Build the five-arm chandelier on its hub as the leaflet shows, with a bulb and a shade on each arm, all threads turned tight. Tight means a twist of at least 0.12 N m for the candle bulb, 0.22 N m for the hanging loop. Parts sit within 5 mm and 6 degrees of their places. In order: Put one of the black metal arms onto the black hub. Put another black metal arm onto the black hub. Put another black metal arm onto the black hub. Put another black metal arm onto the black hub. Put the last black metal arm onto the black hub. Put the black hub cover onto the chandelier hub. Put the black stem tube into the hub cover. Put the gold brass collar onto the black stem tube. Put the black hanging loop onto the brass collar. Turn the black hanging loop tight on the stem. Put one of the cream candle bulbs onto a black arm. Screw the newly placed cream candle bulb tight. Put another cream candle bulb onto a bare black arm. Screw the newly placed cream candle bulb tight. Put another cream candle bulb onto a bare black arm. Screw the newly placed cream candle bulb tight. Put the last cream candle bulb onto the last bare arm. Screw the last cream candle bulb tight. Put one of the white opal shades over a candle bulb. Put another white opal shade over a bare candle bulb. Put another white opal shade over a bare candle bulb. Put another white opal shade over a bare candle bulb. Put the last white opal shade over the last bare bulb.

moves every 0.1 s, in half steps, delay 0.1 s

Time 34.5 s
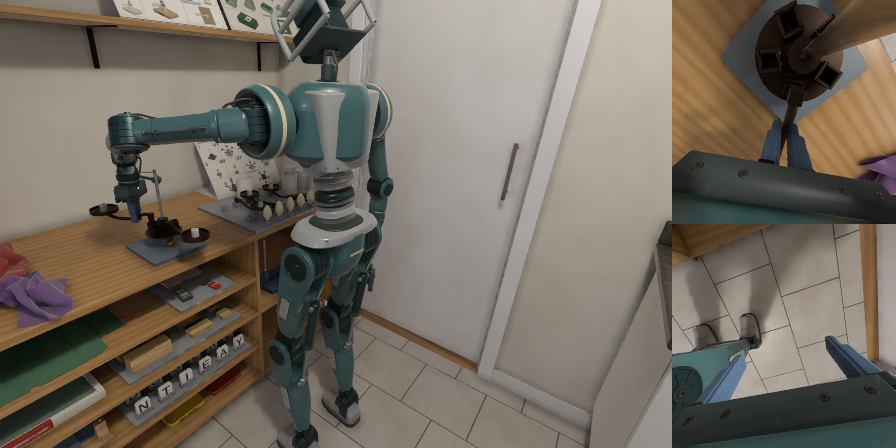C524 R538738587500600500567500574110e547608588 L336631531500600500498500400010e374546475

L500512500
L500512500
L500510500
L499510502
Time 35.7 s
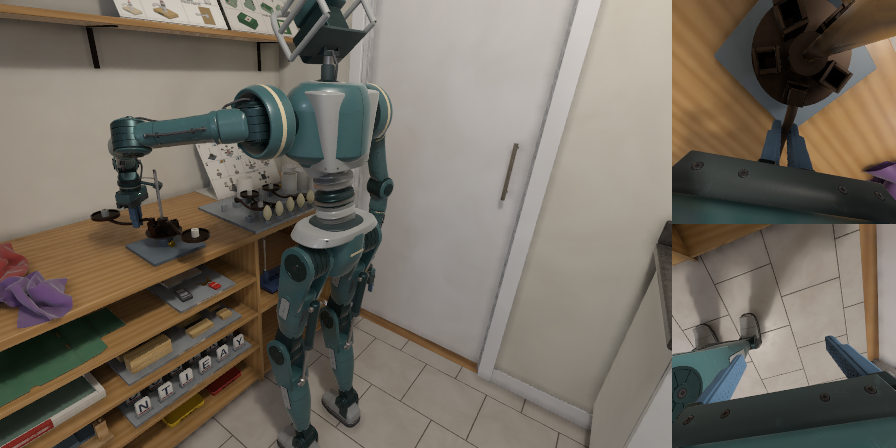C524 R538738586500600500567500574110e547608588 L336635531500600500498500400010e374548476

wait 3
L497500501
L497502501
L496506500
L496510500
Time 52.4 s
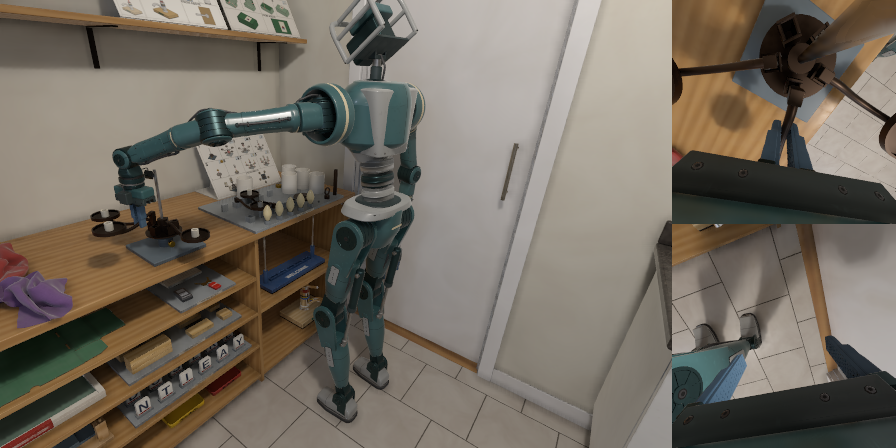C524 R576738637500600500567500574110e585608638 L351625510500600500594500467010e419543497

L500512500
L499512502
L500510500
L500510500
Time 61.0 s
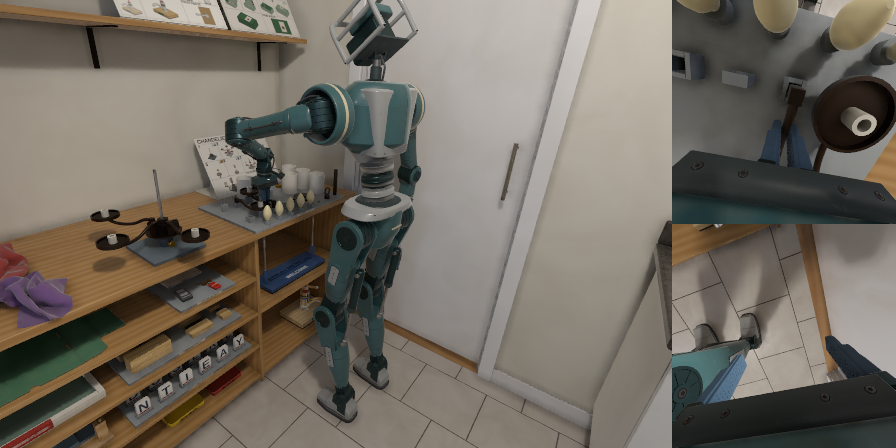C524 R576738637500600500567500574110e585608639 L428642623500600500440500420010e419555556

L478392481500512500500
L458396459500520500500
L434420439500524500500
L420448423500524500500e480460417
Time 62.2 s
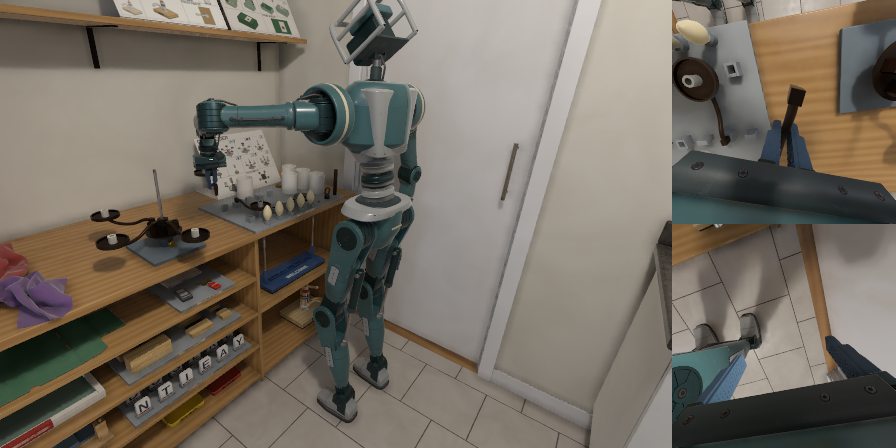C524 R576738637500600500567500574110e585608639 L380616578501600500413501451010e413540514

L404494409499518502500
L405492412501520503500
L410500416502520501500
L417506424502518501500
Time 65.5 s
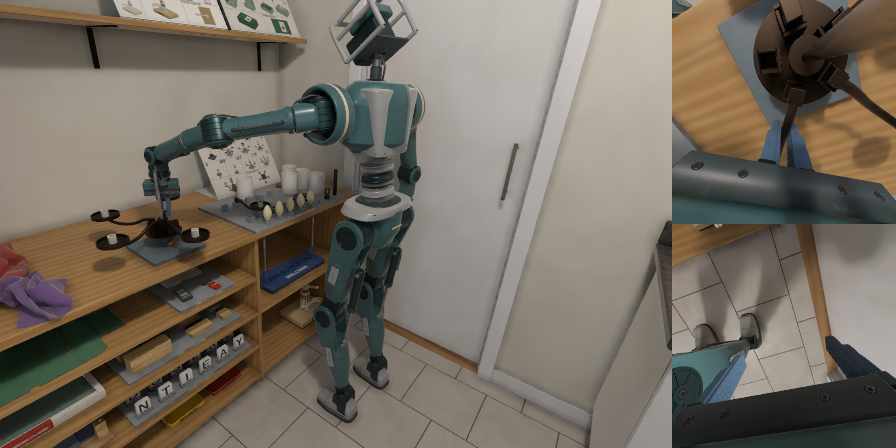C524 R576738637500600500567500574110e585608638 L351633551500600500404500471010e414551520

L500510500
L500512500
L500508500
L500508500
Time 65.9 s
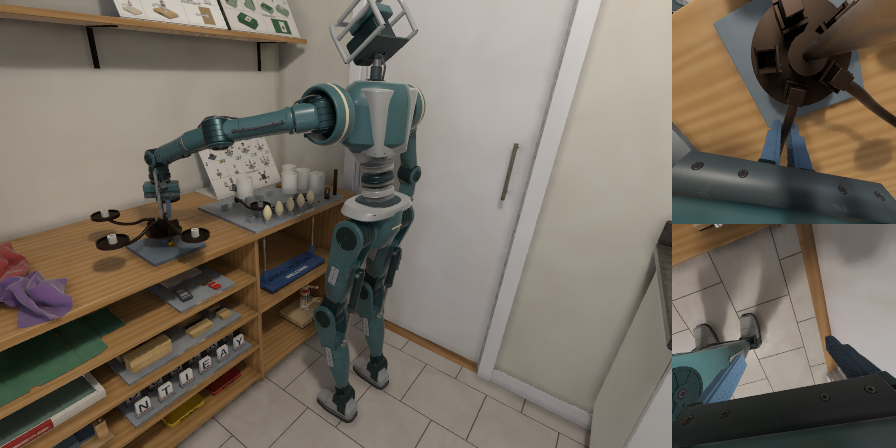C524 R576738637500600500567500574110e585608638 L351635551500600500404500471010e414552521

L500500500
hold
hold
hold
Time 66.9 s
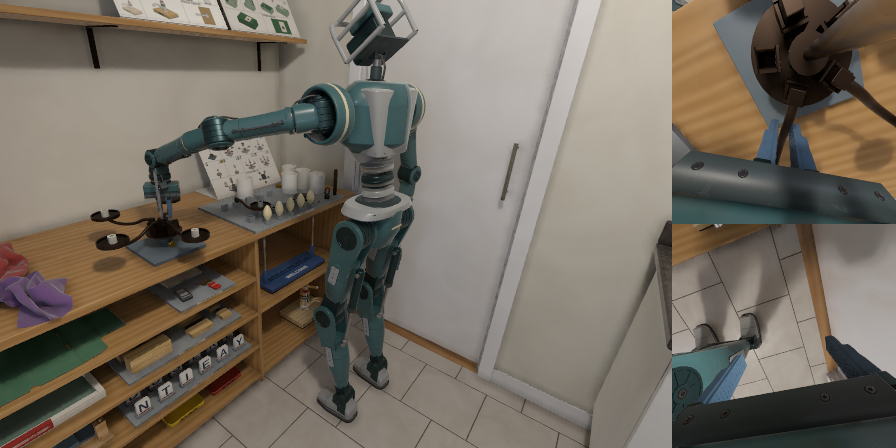C524 R576738637500600500567500574110e585608638 L351635551500600500404500471025e414552521

hold
hold
L500484500
L500466500
L500442500
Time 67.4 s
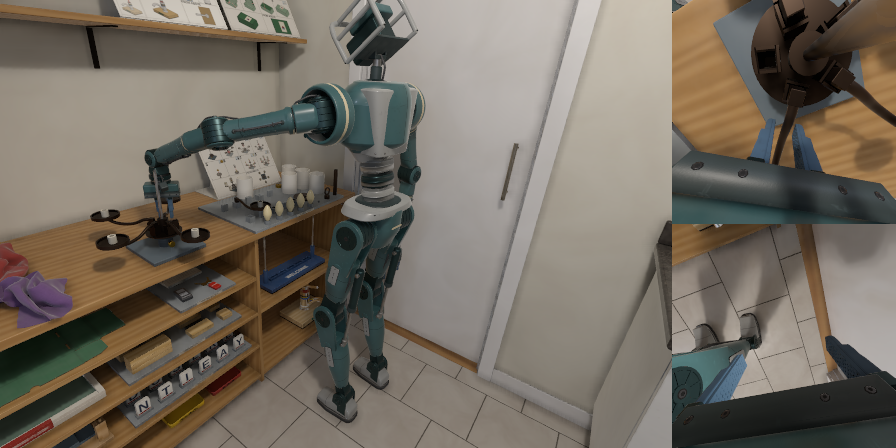C524 R576738637500600500567500574110e585608638 L351633551500600500404500471025e414550519

L500428500500502500500
L503432504500512500500
L512452512500526500500
L532472535500550500500
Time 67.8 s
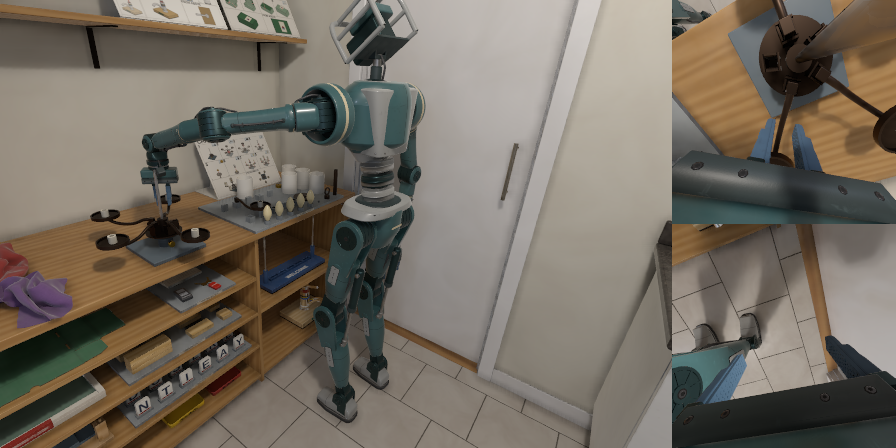C524 R576738637500600500567500574110e585608638 L352620552499600500403499477025e414543514

L552488558500572500500
L571502579500588500500
L578512587500592500500
L582518593498594499500
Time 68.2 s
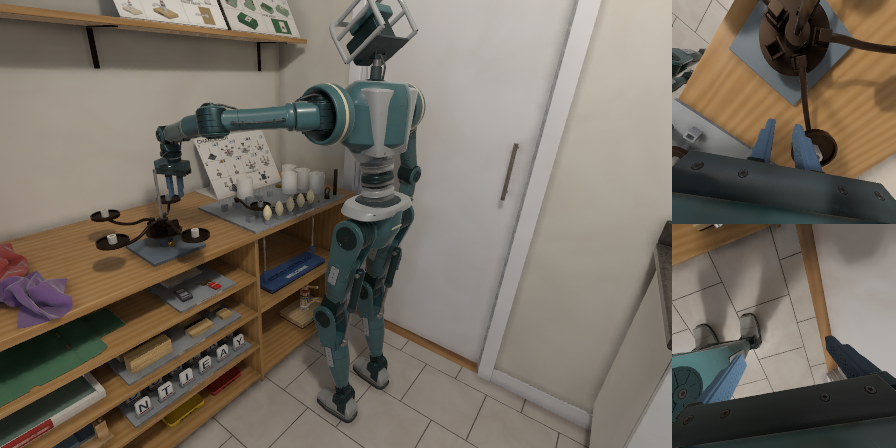C524 R576738637500600500567500574110e585608638 L364618565499600500405499531025e414542514

L582520593498592499500e493502541
L584520592500592500500e493502546
L582518591503592499500
L584518592501592498500
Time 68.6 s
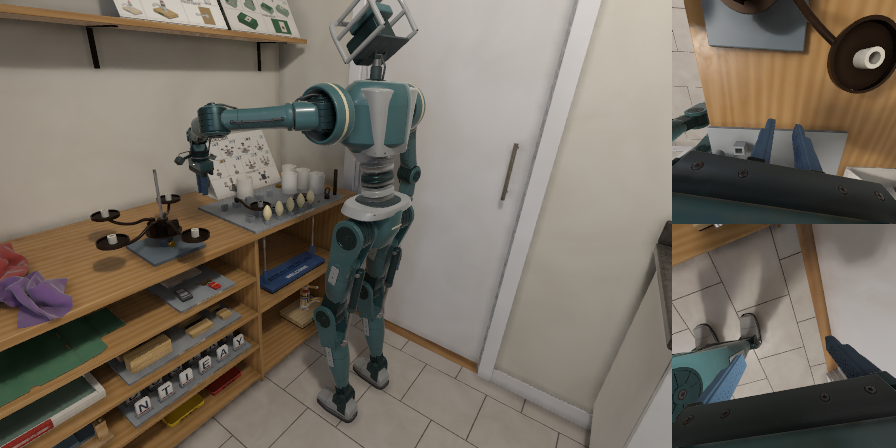C524 R576738637500600500567501574110e584608638 L381622585499600500446500584025e412543523

L581518590500590500500
L582518591500594500500
L581520590500592500500
L572524582500588500500
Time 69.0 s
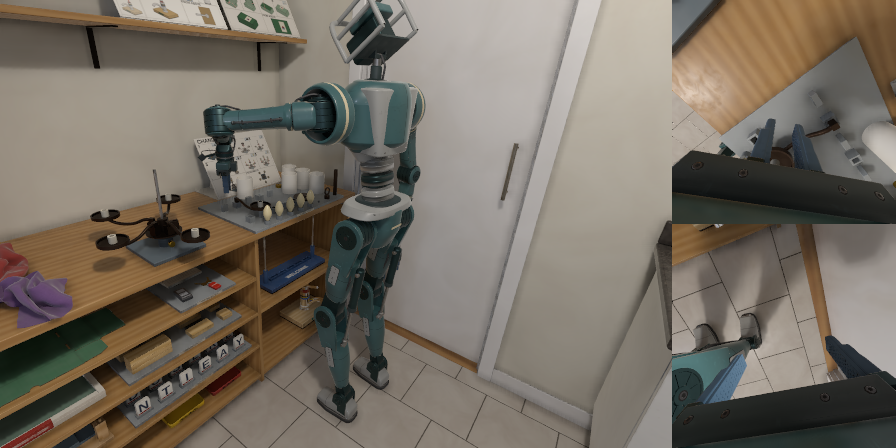C524 R576738637500600500567500574110e584608638 L398626604500600500511500599025e413546538

L560528565500578500500
L536526540502556501500e509508542
L517522519502532501500
L505512507501516498500
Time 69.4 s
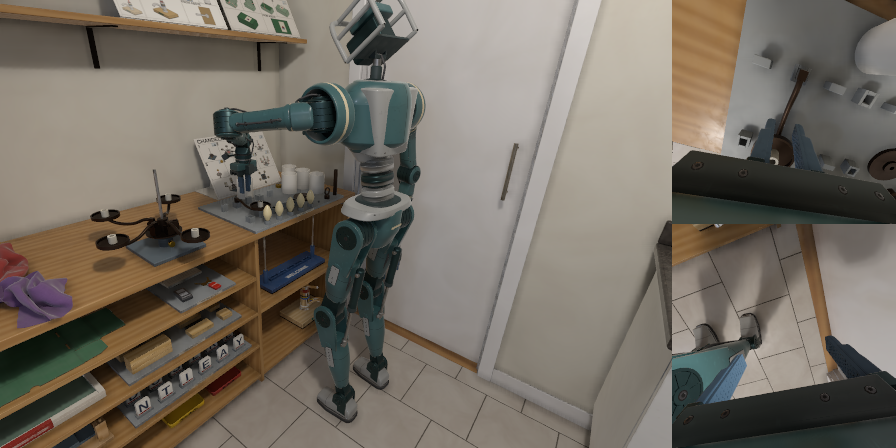C524 R576738637500600500567500574110e585608639 L408631616499600500557500582025e415549547

L502506501501506498500
hold
L500500500
L500500500500500500500
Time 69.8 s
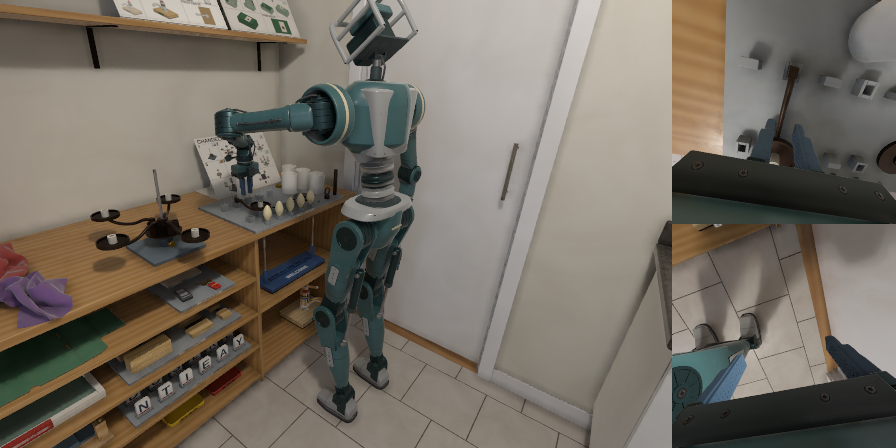C524 R576738637500600500567500574110e585608638 L409633617500600500561499579025e415549548

hold
L499502502
L494508504
L489516508
L483532512499498502500
L480546515
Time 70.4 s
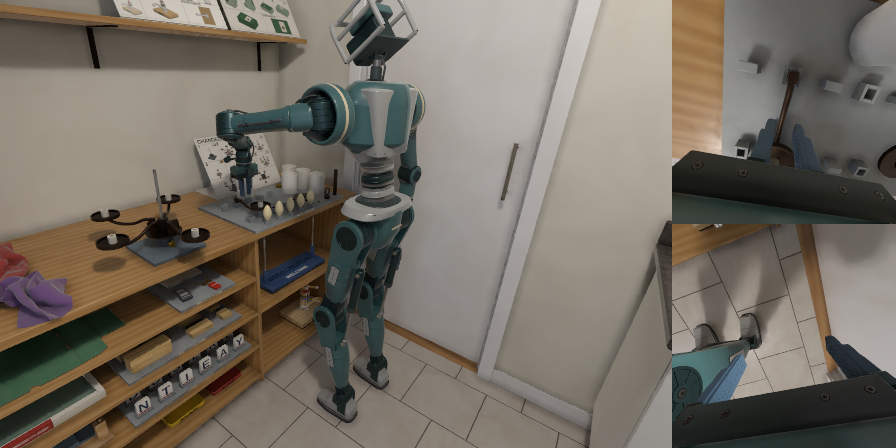C524 R576738637500600500567500574110e585608638 L407636618500600500560500580025e416552550

L484556510
L494556504
L499546502
L500530500
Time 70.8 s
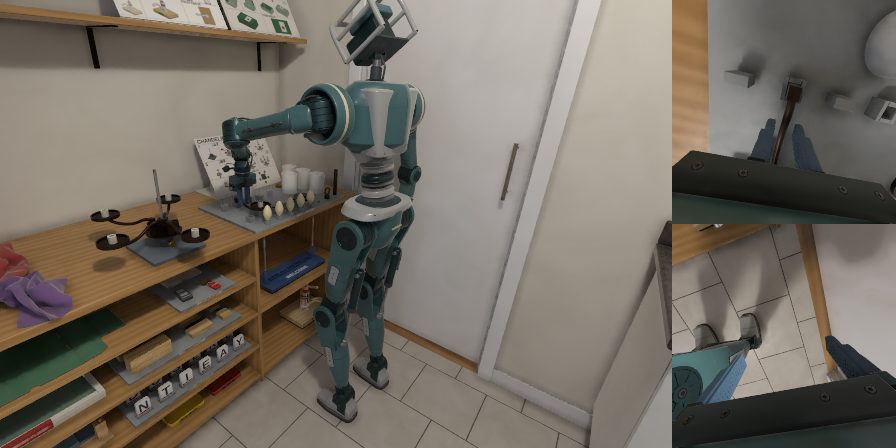C524 R576738637500600500567500574110e585608639 L405647619500600500560500580025e419558555

L500516500
hold
hold
L500498500500500500475
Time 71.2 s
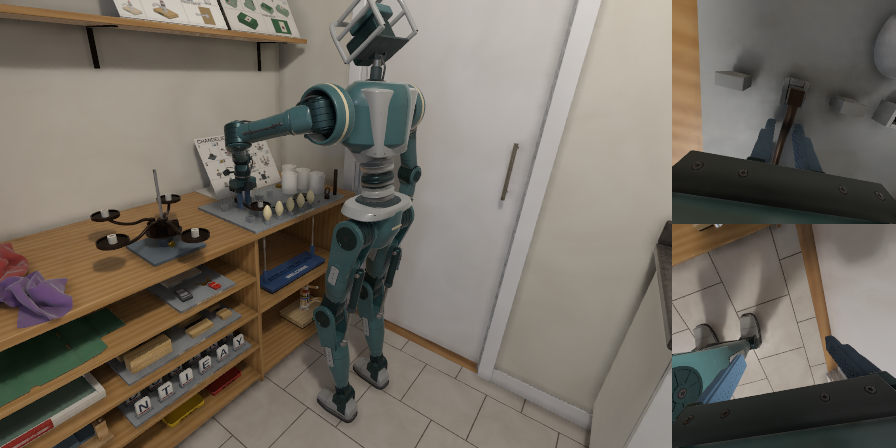C524 R576738637500600500567500574110e585608638 L405649619499600500560500580025e420559555

hold
hold
hold
hold
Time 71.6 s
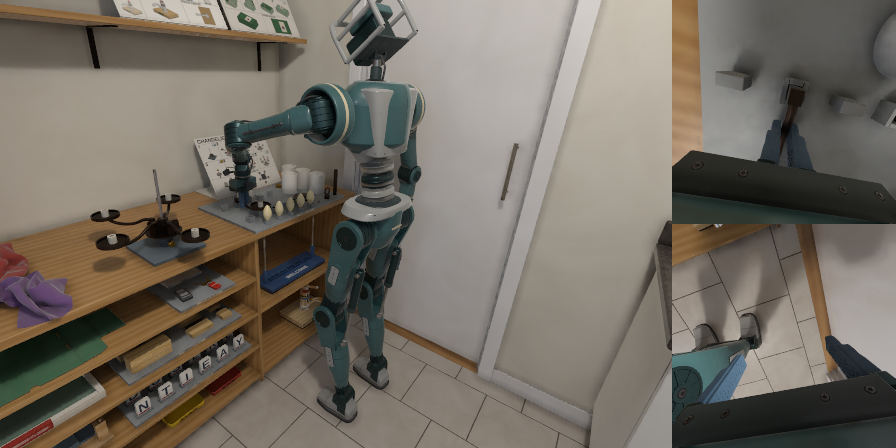C524 R576738637500600500567500574110e585608638 L405649619499600500560500580010e420559555

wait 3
L500486500
L500470500
L500446500
L499432497498498499500
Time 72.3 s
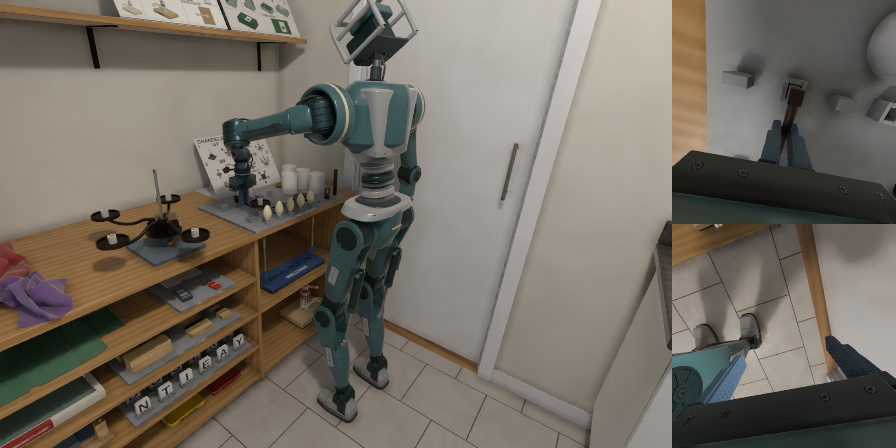C524 R576738637500600500567500574110e585608639 L405643619499600500560500580010e418556553

L493434483498488499500
L486446464499476497500
L472458433501464498500
L463462406500456500500
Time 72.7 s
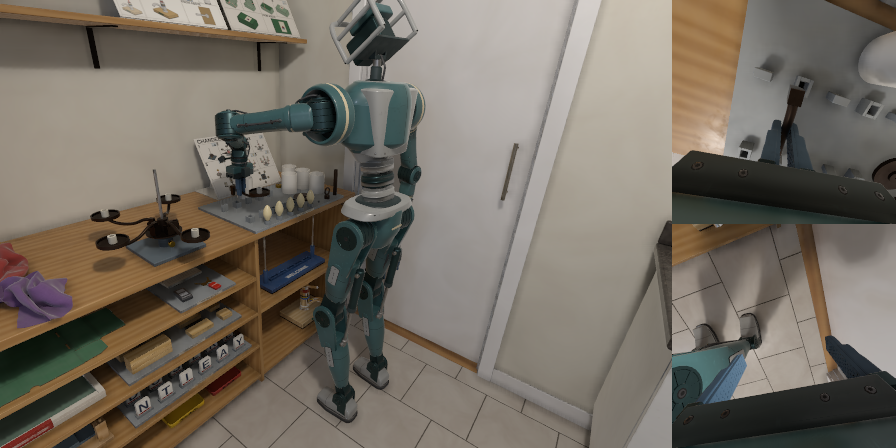C524 R576738637500600500567500574110e585608638 L402631612499600500546500589010e414549543

L459468391498452499500
L457470388499452497500
L456472385499452497500
L456472385500450500500
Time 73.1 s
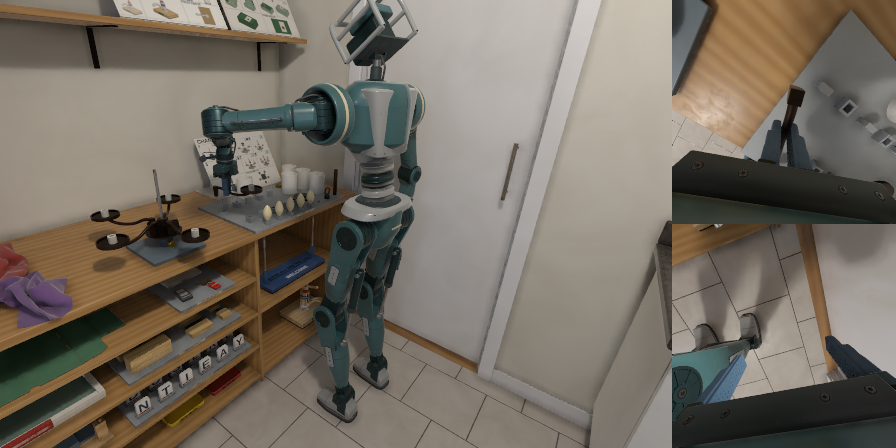C524 R576738637500600500567500574110e585608638 L393625588500600500513500599010e413544521

L455472387500452500500e515478409
L455474387499452497500e520476414
L456474385499452497500
L458476386498452499500
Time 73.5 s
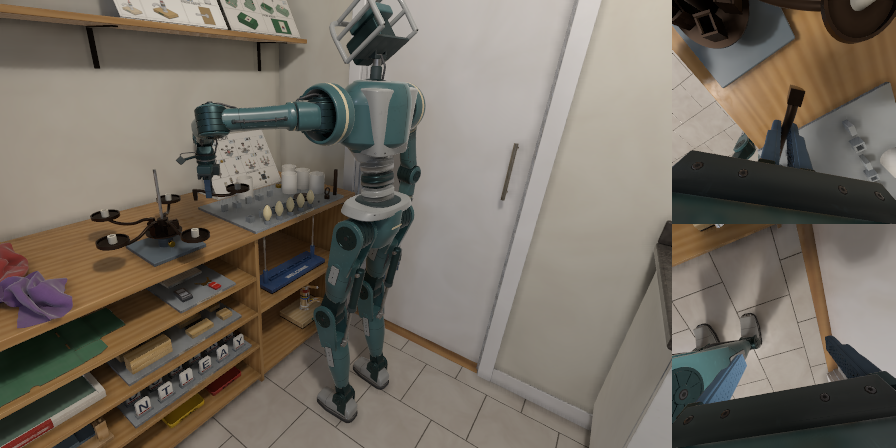C524 R576738637500600500567500574110e585608638 L384619564500600500477500597010e417540502

L460480396500452500500
L462492404500454500500
L473510431498464499500
L485524462498476499500
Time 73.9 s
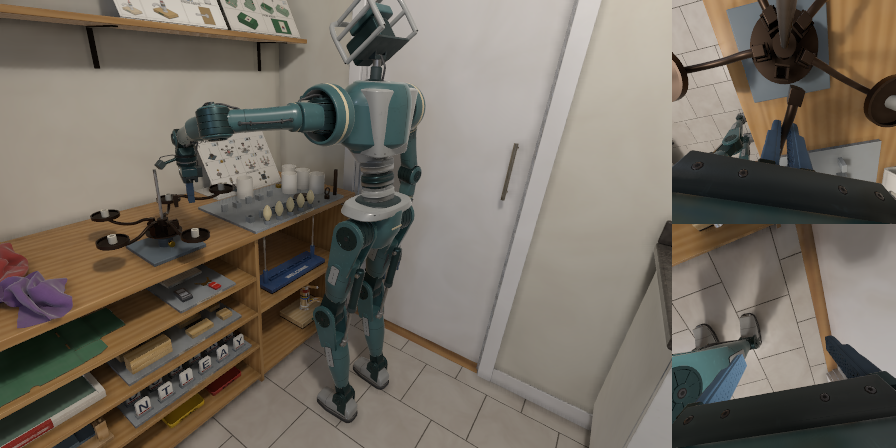C524 R576738637500600500567500574110e585608639 L376618544500600500447500585010e422539491

L494530486500488500500
L499528497
L502518501
L502508501
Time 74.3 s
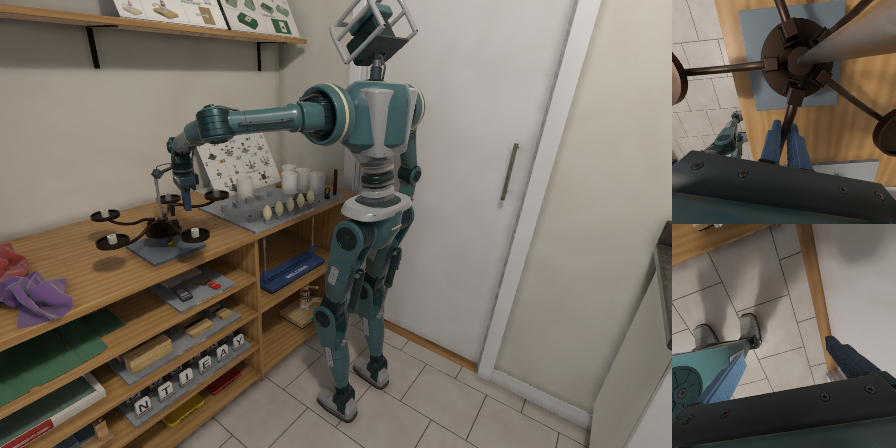C524 R576738637500600500567500574110e585608639 L375623542500600500443500582010e422541491

hold
L500500500
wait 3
L500502500501502498500
L497508501
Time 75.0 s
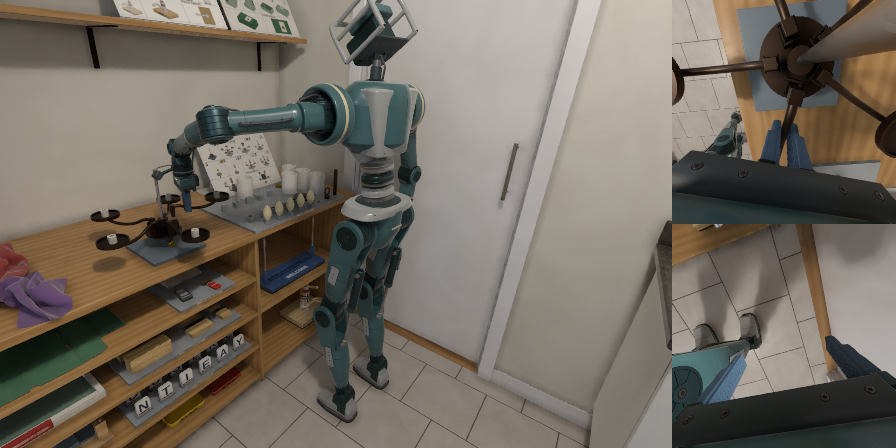C524 R576738637500600500567500574110e585608639 L375624542500600500443500582010e422541491

L497510501500502500500
L497510501
L500510500
L502512501
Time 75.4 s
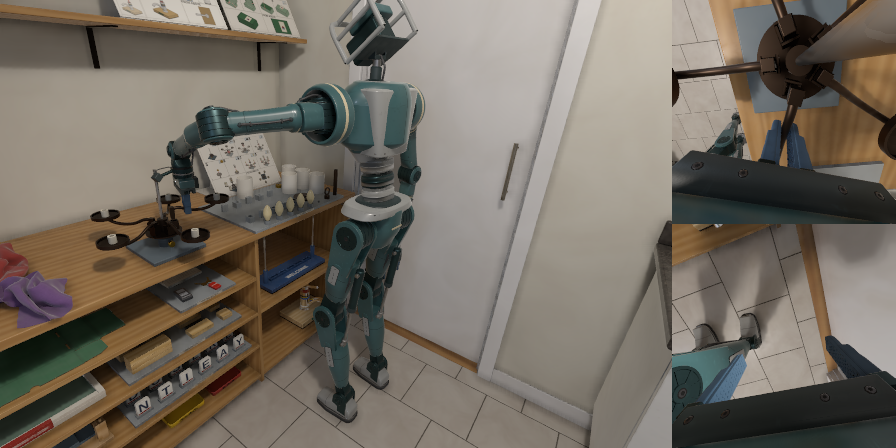C524 R576738637500600500567500574110e585608639 L375626542500600500444500583010e421542492

L502512501
L500510500
L500510500
L500510500
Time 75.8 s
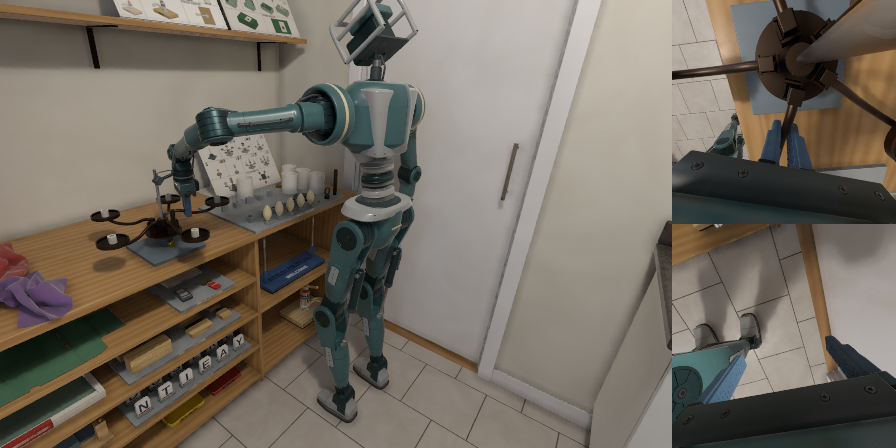C524 R576738637500600500567500574110e585608639 L375629542500600500444500583010e421542493

L500510500
L500510500
L500512500
L500512500
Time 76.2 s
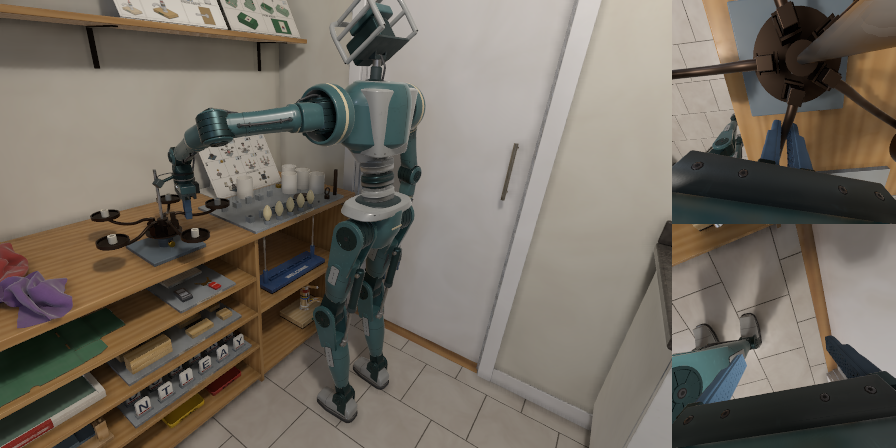C524 R576738637500600500567500574110e585608639 L375631543500600500444500583010e421543494

L500512500
L498510499
L498512499
L498512499
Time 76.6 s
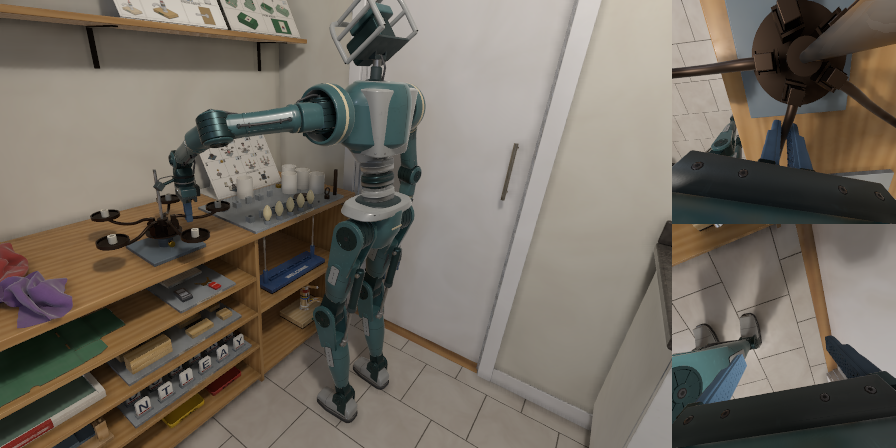C524 R576738637500600500567500574110e585608639 L375633543500600500444500583010e420544495

L498512499
L498510499
L498500499
hold
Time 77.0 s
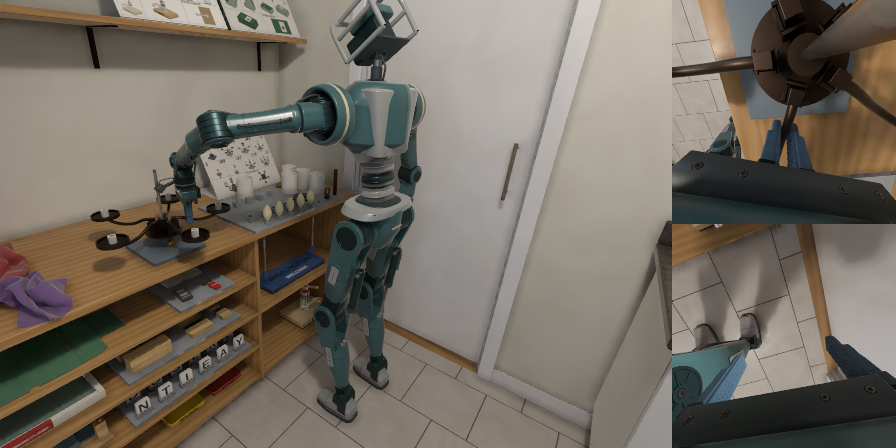C524 R576738637500600500567500574110e585608638 L376635543499600499444500583010e420544495

hold
hold
hold
hold
L498500499500500500515
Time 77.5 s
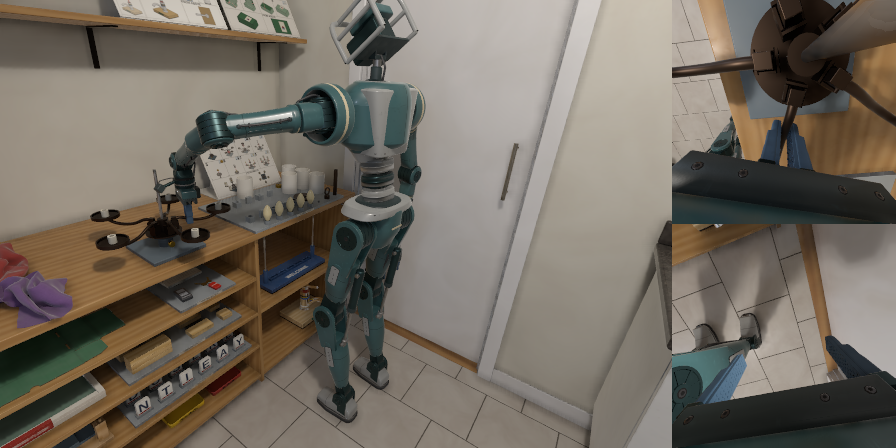C524 R576738637500600500567500574110e585608639 L376635543500600500444500583010e420544495

hold
L498500499
hold
hold
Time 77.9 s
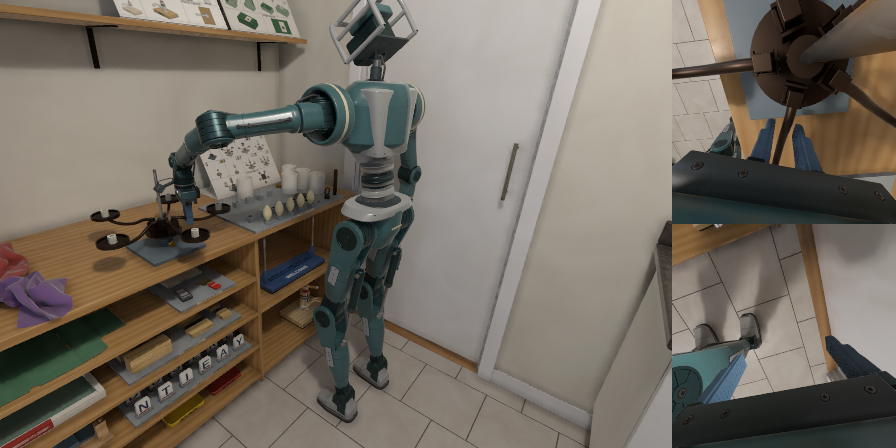C524 R576738637500600500567500574110e585608639 L375635542500600500444500583025e420544495

hold
L502484501
L504466502
L502440501
L504426502501500498523
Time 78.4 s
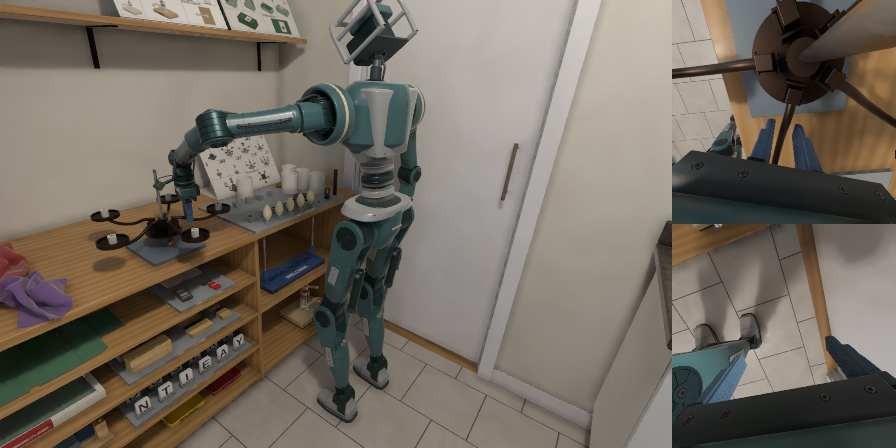C524 R576738637500600500567500574110e585608639 L376630543500600500444500583025e421542492

L508434511502500496500
L519454525504498495500
L540476555506498492500
L561490581510498489500
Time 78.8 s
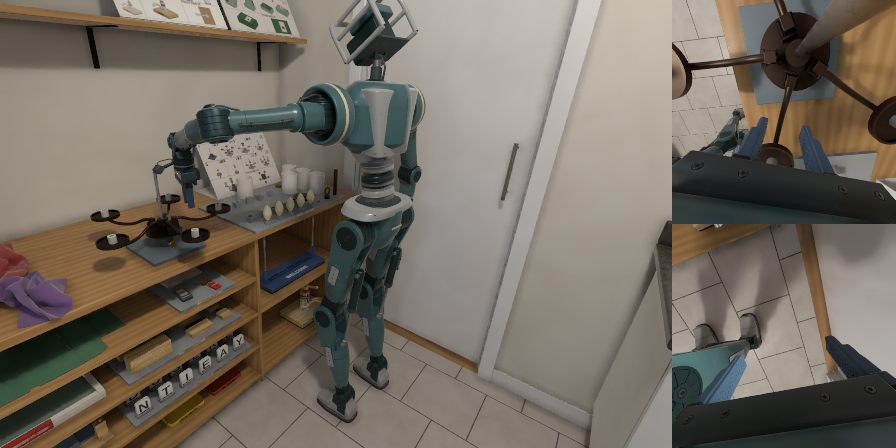C524 R576738637500600500567500574110e585608639 L378617546502600502443499582048e422540491

L574500598511496487500
L580506606511494486500e480506541
L583510609511496486500e477506551
L581512608511496487500e477508556
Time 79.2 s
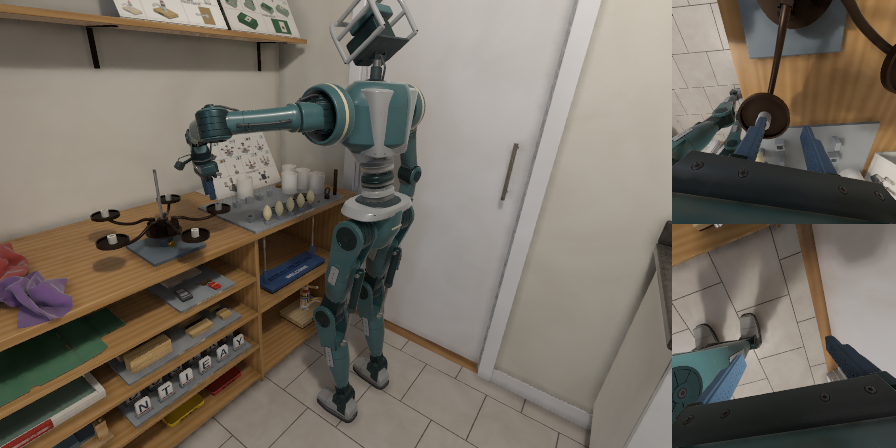C524 R576738637500600500567500574110e585608638 L394618567511599510441498580048e418541499

L581512608511496487500e479516561
L581510608512496488500e482518565
L581510608513496486500e484516570
L580510606511496486500
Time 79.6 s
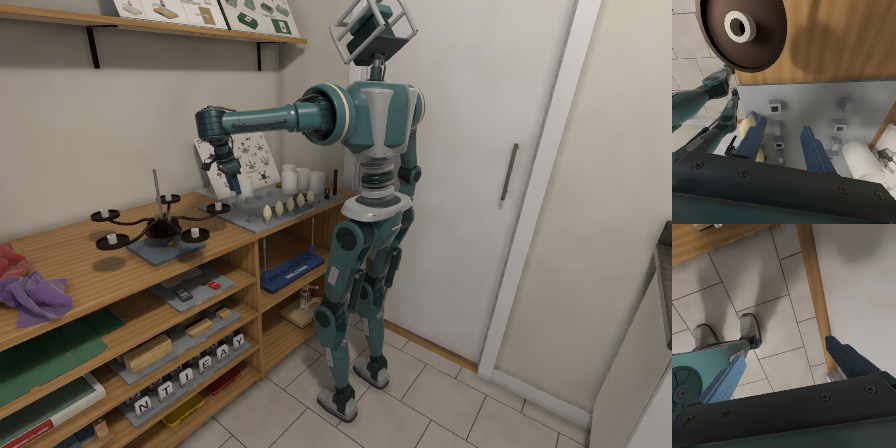C524 R576738637500600500567500574110e585608638 L411620591520596519438497579048e414545513

L580510606511496487500
L581510608512496488500
L581510608512496488500
L579510607511496487500
